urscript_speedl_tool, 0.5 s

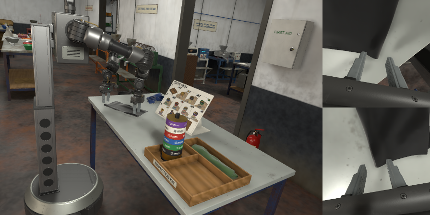R -110 610 1562, 0 100 0, 51 0 86, 40. L -371 608 1718, 0 100 0, -48 0 -87, 40. Base. Camera 654, 4 34 94, 99 -12 0

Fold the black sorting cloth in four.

speedl(in_tool([0.003, -0.002, 0.012, 0.00, 0.00, 0.00]), a=5) # right
rq_move(161) # right
speedl(in_tool([0.000, 0.005, 0.013, 0.00, 0.00, 0.02]), a=5) # left
rq_move(162) # left
set_base([0.000, 0.000, 0.000])
